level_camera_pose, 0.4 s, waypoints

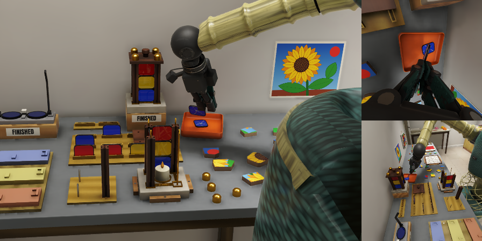R 92 529 1344, 27 87 40, 31 -48 82, 3. Base. Camera 1426, 1 40 92, 100 -3 0
R523632586527587540531452582003 B500500500

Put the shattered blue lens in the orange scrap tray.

R523642587527586543529451582000
